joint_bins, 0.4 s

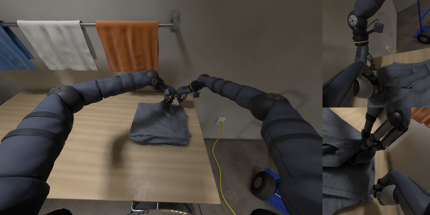R joints 83 26 -100 51 125 -48 -60, 694 -135 877, 8 0 -100, 36 93 3, 0, tips 12 48 122, 22 47 124, 3 51 126, -13 51 121, -28 53 109. L joints 86 17 -92 77 84 -50 5, 607 -49 947, 0 0 -100, -55 83 0, 0, tips 15 -39 125, 20 -54 126, 5 -52 127, -13 -47 122, -27 -49 109. Torso joints 683. Base. Head 0 46. Camera 131 0 1395, 70 0 -72, 0 -100 0

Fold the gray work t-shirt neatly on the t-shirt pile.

129 127 126 128 126 131 137 8 127 121 129 130 134 129 127 135 130 128 135 129 127 133 128 128 130 128 130 128 128 128 0 128 128 128 128 128 128 128 128 128 128 128 128 128 128 128 128 128 128 128 128 128
